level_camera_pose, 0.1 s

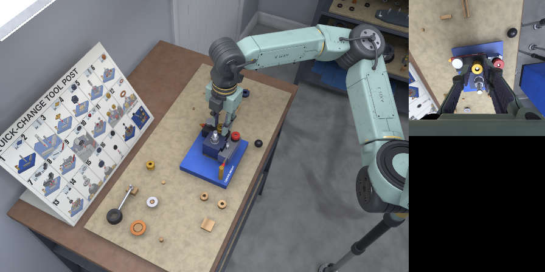R 59 783 625, 0 100 0, 83 0 -56, 27. Base. Camera 906, 1 80 60, 100 -1 0
R515696406500600500583500444027 B500500500

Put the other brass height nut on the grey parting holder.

R515694406500600500583500444036
